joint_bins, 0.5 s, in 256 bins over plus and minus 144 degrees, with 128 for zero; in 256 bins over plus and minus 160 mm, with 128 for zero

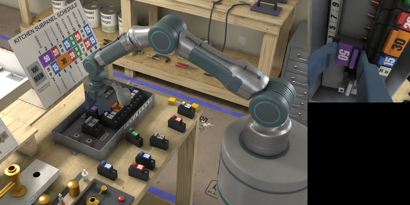R joints -1 63 66 0 50 -89, 733 9 928, 1 0 -100, -100 0 -1, 45. Torso joints 312. Base. Camera -151 1102 2065, 39 -68 -62, -87 -49 0

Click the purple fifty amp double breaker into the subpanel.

128 128 128 128 128 128 162 128 128 128 128
